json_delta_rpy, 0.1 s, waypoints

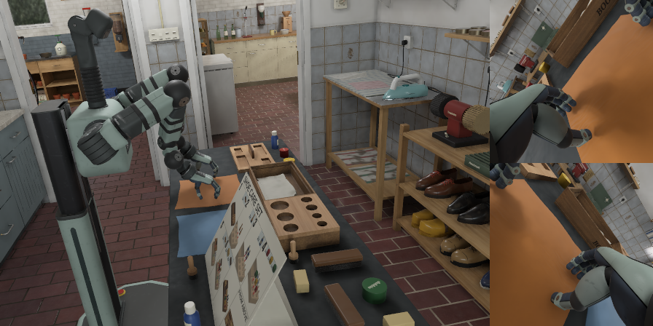R 396 -62 25, 6 0 -100, 100 -6 6, 44, tips 12 11 104, 18 67 105, 4 68 105, -10 68 102. L 410 119 25, 7 -1 -100, -99 8 -7, 44, tips 12 -11 104, 18 -68 105, 3 -68 105, -11 -68 102. Base. Camera 344 -1447 728, 14 91 -39, 98 -18 -8

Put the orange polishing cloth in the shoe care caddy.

{"right": {"position": {"x": -0.1, "y": 0.4, "z": -3.5}, "rotation": {"roll": -0.2, "pitch": 0.8, "yaw": 0.0}, "thumb": {"thumb_x": 0.0, "thumb_y": -0.1, "thumb_z": 0.0}, "index": {"index_x": 0.0, "index_y": 0.2, "index_z": 0.0}, "middle": {"middle_x": 0.0, "middle_y": -0.2, "middle_z": 0.0}, "ring": {"ring_x": 0.0, "ring_y": -0.1, "ring_z": 0.2}}, "left": {"position": {"x": 0.8, "y": 0.3, "z": -3.7}, "rotation": {"roll": -0.2, "pitch": 0.3, "yaw": 0.0}, "thumb": {"thumb_x": 0.1, "thumb_y": 0.0, "thumb_z": -0.1}, "index": {"index_x": 0.0, "index_y": -0.2, "index_z": 0.0}, "middle": {"middle_x": 0.0, "middle_y": 0.4, "middle_z": -0.1}, "ring": {"ring_x": 0.0, "ring_y": -0.2, "ring_z": 0.0}}, "base": {"forward": 0.1, "left": -0.1, "turn_left": 0.0}}
